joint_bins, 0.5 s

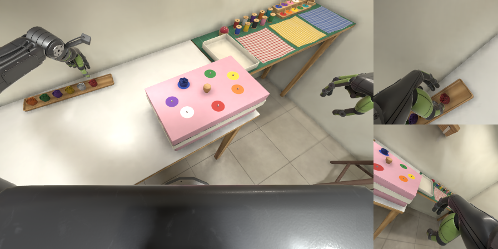R joints 119 120 -106 131 85 -54 -3, 342 -418 219, 26 1 -96, 93 25 26, 43, tips 15 18 124, 24 76 125, 6 76 125, -10 40 66, -21 39 59. L joints 75 58 -82 76 55 -57 52, 604 440 96, 0 -1 -100, -91 -42 0, 38, tips 15 -20 124, 24 -74 126, 6 -73 125, -10 -40 66, -22 -39 60. Torso joints 396. Base. Head 0 62. Camera 85 0 566, 47 0 -88, 0 -100 0

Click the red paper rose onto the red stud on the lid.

128 128 128 128 128 128 128 115 128 128 128 128 128 128 128 128 128 128 128 128 128 128 128 121 125 128 114 127 139 125 102 128 128 128 128 128 128 128 128 128 128 128 128 128 128 128 128 128 128 128 128 128
